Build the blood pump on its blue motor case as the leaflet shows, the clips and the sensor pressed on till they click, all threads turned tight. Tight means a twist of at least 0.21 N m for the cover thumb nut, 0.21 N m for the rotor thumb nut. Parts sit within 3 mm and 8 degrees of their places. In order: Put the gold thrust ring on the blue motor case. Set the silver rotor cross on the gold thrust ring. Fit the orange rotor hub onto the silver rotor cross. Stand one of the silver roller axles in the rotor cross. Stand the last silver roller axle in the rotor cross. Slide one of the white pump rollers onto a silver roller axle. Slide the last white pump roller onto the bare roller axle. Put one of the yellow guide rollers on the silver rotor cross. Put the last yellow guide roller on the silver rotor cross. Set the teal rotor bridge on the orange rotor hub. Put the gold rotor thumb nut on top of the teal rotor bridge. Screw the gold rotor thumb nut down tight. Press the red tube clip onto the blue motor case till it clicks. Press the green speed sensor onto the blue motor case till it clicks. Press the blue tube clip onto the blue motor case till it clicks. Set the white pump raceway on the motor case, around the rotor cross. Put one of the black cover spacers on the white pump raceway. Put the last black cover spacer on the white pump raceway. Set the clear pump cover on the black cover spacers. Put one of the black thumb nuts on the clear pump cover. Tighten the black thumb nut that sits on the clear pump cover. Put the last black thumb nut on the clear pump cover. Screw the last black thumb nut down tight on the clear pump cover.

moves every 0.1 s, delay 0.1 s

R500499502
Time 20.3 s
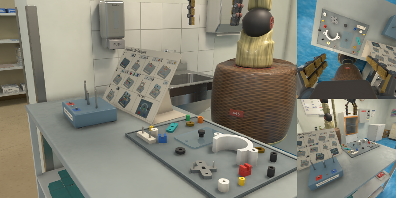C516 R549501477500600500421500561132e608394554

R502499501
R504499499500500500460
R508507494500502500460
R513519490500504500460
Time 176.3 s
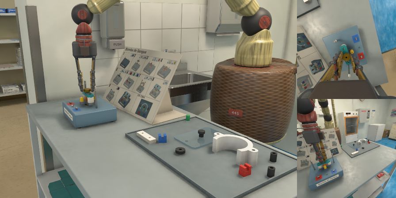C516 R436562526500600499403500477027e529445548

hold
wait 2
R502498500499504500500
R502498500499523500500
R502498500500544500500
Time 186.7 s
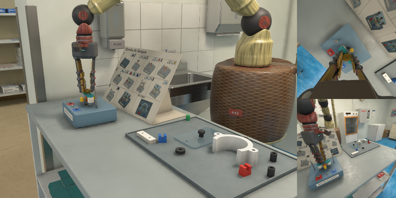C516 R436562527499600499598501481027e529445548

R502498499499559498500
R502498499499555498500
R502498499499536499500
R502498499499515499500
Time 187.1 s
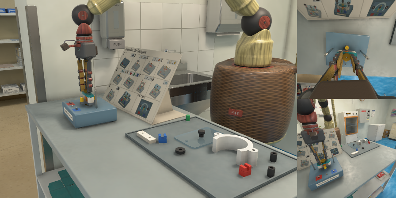C516 R436562526500600499553500415027e529445548

hold
hold
R502498499499500500510
hold
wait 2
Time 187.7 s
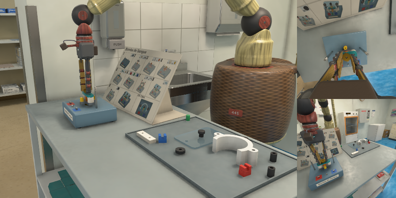C516 R436562526500600499541499409027e529445548

hold
R502498500
hold
hold
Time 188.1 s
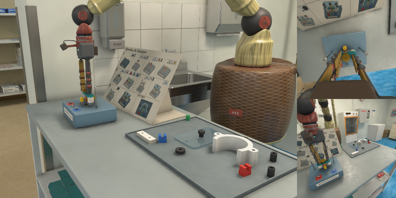C516 R437562526500600499541499409037e529445548

R501498500500496500500
R501498500500476500500
R502498500500455501500
R502497501500443501500
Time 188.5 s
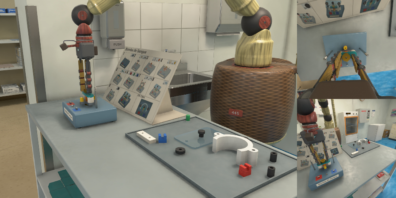C516 R437562526500600499552499415037e528445548

R502497501500441501500
R502498500500441501500
R502499500500441501500
R502498500500441501500
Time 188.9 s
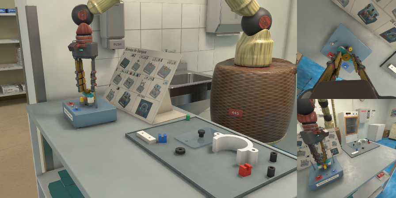C516 R437562526500600499598500479037e529445548

R501498501500441501500
R501498501500441501500
R501498501500441501500
R502498500500441501500
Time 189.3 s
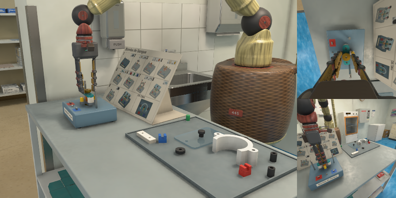C516 R437562526500600499581501559037e529445548

R502498500500441501500
R502498500500441501500
R501497501500441501500
R501498501500441501500
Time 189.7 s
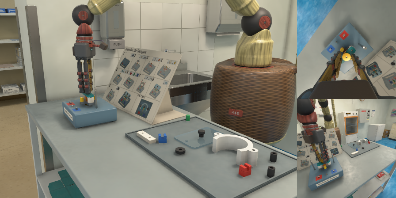C516 R437562526499600499511501599037e529445548

R501498500500441501500
R502498500500441501500
R502498500500441501500
R502498500501441501500
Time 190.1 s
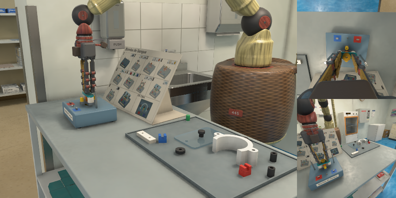C516 R436562526500600498434501575037e529445548

R501498500500441501500
R501498500500441501500
R502498500500441501500
R502498500500441501500
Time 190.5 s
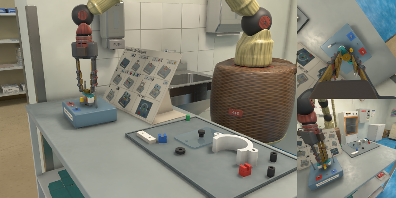C516 R436562526500600498400500501037e529445548

R502498500500441501500
R502498500500441501500
R502498500500441501500
R502498500500441501500
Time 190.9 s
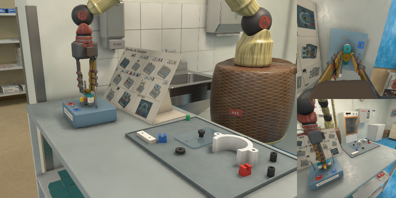C516 R436562526500600499432499427037e529445548

R502498501500444501500
R502498500500464501500
R502497500500485500500
hold
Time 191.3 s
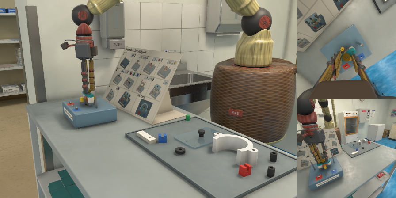C516 R437562526500600499497499400037e529445548

R501498501500500500480
hold
hold
R502498500
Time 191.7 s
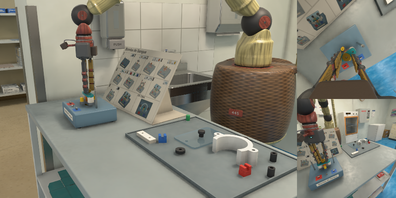C516 R436562526500600499500499400037e529446548

hold
hold
hold
hold
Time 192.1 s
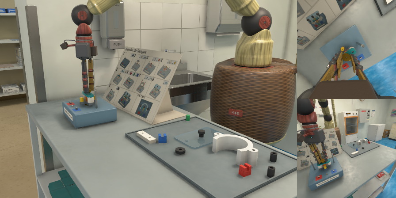C516 R436562526500600499500499400028e529445548

R502498500500504500500
R502498500500523500500
R502498500500545500500
R502498500500557500500
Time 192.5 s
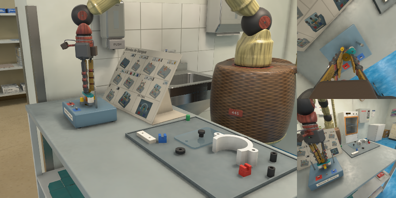C516 R436562526500600499488499401027e529445548

R502498501500559499500
R502498501500559499500
R502498501500559499500
R502498501500559499500
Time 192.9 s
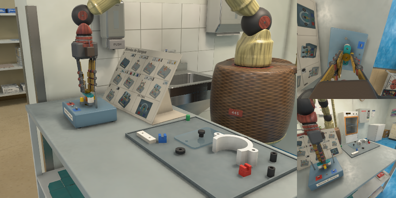C516 R436562526499600499419499441027e529445548

R503498501500559499500
R503498501500559499500
R503498501500559498500
R503498500499559498500
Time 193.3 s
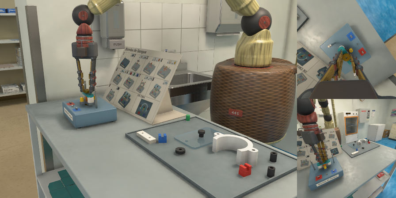C516 R436562526499600499402499520027e529445548

R503498500499560498500
R503498500500560499500
R503498500500559499500
R503498500499559499500
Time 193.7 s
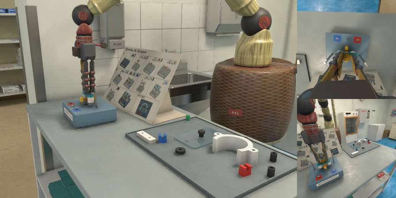C516 R436562526499600499449500586027e529445548

R503498500499559499500
R503498500499559499500
R503498500499559499500
R503498500499559499500
